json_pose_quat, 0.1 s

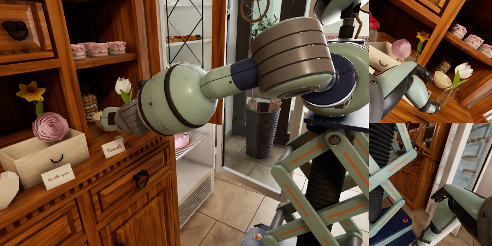R 43 -440 599, 18 53 -83, 78 44 44, 96, tips 15 -12 123, 21 106 124, 4 106 126, -12 107 122. L 557 474 1049, 42 -79 -44, -88 -47 0, 60, tips 15 -9 124, 24 -84 125, 7 -84 125, -10 -40 66. Camera 22 911 1296, 54 -75 -38, -82 -57 -3
{"right": {"position": [0.043, -0.440, 0.599], "rotation": [0.047, -0.447, -0.846, -0.287], "gripper": 0.096, "thumb": [0.015, -0.012, 0.123], "index": [0.021, 0.106, 0.124], "middle": [0.004, 0.106, 0.126], "ring": [-0.012, 0.107, 0.122]}, "left": {"position": [0.557, 0.474, 1.049], "rotation": [0.273, 0.726, -0.437, 0.456], "gripper": 0.060, "thumb": [0.015, -0.009, 0.124], "index": [0.024, -0.084, 0.125], "middle": [0.007, -0.084, 0.125], "ring": [-0.010, -0.040, 0.066]}}

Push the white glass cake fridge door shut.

{"right": {"position": [0.067, -0.481, 0.613], "rotation": [0.021, -0.402, -0.874, -0.271]}, "left": {"position": [0.557, 0.474, 1.048], "middle": [0.006, -0.084, 0.125], "ring": [-0.010, -0.040, 0.065]}}
